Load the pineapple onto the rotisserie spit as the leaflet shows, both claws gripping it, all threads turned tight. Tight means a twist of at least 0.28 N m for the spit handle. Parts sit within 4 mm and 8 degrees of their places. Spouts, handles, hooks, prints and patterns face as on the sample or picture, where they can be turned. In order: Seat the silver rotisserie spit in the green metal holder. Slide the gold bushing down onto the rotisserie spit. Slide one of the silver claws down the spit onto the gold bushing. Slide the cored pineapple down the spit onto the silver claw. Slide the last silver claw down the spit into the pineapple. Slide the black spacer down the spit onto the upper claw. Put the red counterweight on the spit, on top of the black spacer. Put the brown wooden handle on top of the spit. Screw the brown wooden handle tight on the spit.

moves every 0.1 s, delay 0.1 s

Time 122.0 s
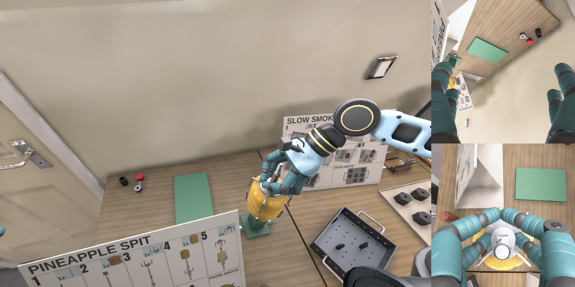C547 R533599309444581487477500597000t519491627i519504625m481520630r481480630e623553267 L395583283539582542427500569112t518566631i519434631m481434631r481566631e382558187 E487547

Rt500499500i500501500m500484494r500516494
Rt500491502i500511503m500494498r500505498
Rt500482503i500522505m500506500r500494500
Rt500481504i500524505m500510501r500490501
Rt500488502m500511501r500489501
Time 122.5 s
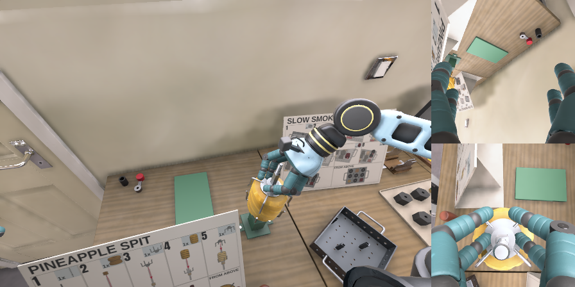C547 R533599309444582487477500597024t519478630i519518629m481522630r481477630e623553267 L395583283539582542427500569112t518566631i519434631m481434631r481566631e382558187 E487547

Rm500507500r500493501
Rm500503500r500497500
Rt500499500
R502498499 L501501500t500487501i500512500m500512500r500488500
R505495500 L501503503
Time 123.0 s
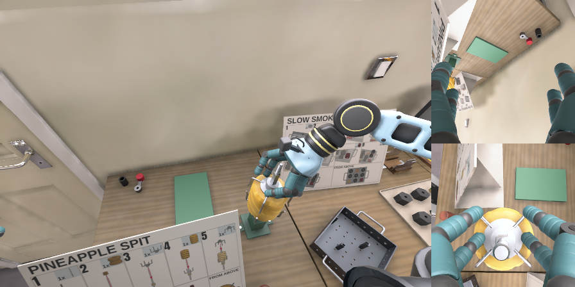C547 R533599309444581487477500597044t519470631i519530631m481531631r481469631e623553266 L395583283539582542427500569112t518566631i519434631m481434631r481566631e382558186 E487547

R512489501 L502508508500499500500t500489499i500510499m500511499r500490499
R520483504 L502514515500498500500t500490499i500509499m500510499r500491499
R530478506500503500500 L503520522500496500500t500489500i500510500m500511500r500490500
R538476509500506500500 L504526529500493500500t500488500i500511500m500512500r500489500
